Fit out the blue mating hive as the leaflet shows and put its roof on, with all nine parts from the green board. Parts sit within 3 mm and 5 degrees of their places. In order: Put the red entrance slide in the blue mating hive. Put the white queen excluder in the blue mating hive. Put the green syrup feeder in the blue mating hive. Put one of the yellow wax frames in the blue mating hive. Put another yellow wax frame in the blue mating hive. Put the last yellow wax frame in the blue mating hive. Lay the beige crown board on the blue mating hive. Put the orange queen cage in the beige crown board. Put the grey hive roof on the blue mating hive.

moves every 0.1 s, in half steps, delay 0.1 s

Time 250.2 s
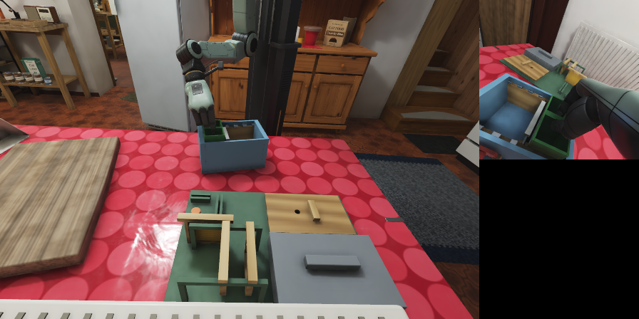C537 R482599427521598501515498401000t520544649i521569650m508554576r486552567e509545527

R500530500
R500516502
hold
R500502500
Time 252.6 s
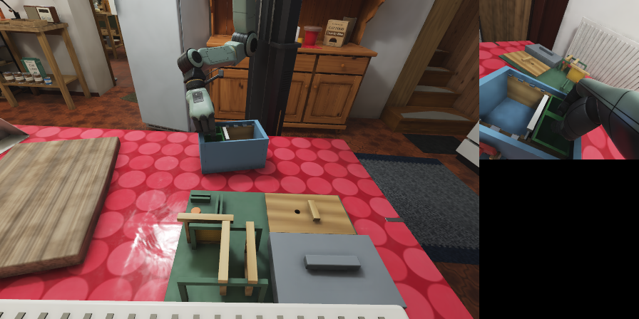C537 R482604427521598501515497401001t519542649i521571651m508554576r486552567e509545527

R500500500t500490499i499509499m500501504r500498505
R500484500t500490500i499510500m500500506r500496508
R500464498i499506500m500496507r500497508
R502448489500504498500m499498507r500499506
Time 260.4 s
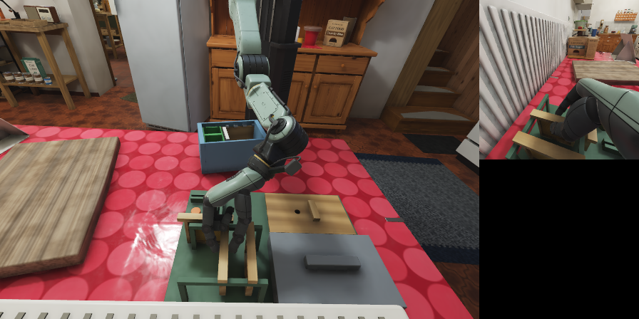C537 R499604318500583444400499500004t520540649i521574650m508553589r486548579e514551438

Rt501514495i502486495m500500496r500500496
Rt502518493i503482493
Ri503483494m500500496r500500496
Rt502518494i503483494m500500496r500500497
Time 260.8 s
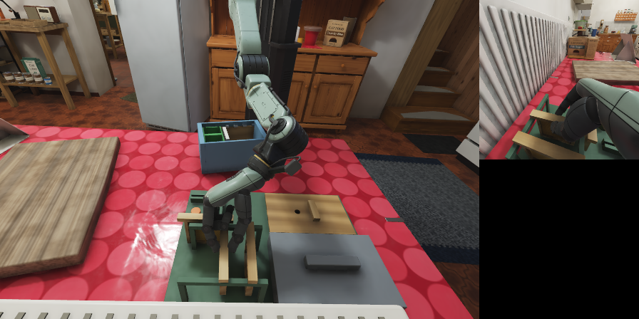C537 R499604318500583444400499500002t519541648i521572649m508553586r486548576e514551438

Rm500500496r500501497
Rm500500496r500501497
hold
Rm500500496r500501497
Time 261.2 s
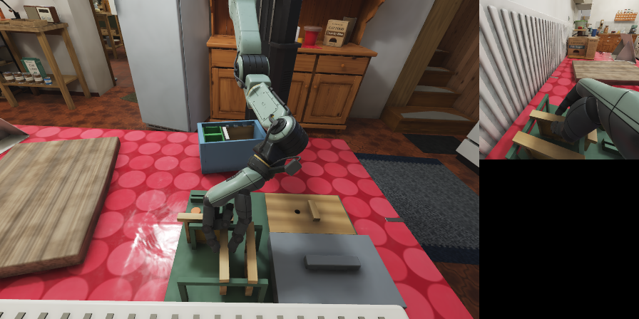C537 R499604318500583444400499500002t519541648i522572649m508553581r486549572e514551438

R500494500e500494500
R500480500m500500497r500501497e500480500
R500466500m500501498r500501498e500466500
R500456500e500460500
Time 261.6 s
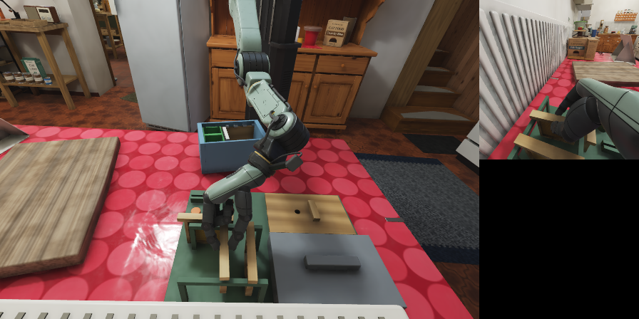C537 R499601318500583444400499500002t519541648i522572649m508553577r486551568e514549438

R500450502e500460500
R500452500e500460500
R500464500e500460500
R500464500e500460500
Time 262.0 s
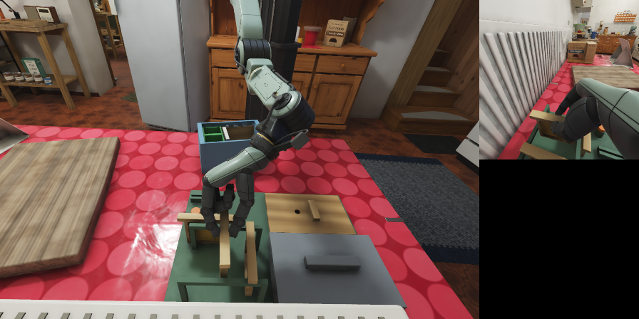C537 R499590318500583444400499500003t519541648i522572649m508554576r486551568e514540438

R500464500e500460500
R500462500e500460500
R500464500e500460500
R500462500e500460500
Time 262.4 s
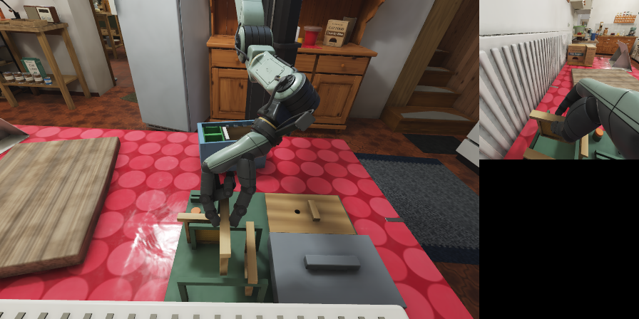C537 R499581318500583444400499500003t519541648i522572649m508554576r486551568e514532438

R500464500e500460500
R500474500e500458498
R500488500e500470498
hold
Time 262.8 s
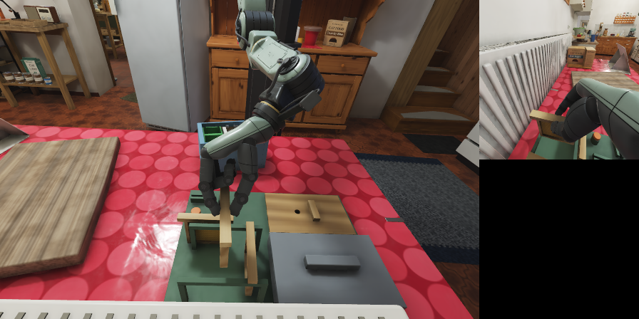C537 R499574318500583444400499499003t519541648i522572649m508554576r486551568e514523438

hold
hold
hold
R503500524
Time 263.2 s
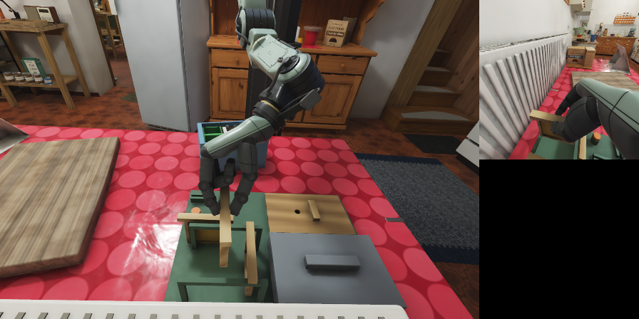C537 R499574318500583444400499500003t519541648i522572649m508554576r486551568e514521438

R506498548500498500500
R508498566t503518494r500501500
R510496574500498498500
R511500579500496498500
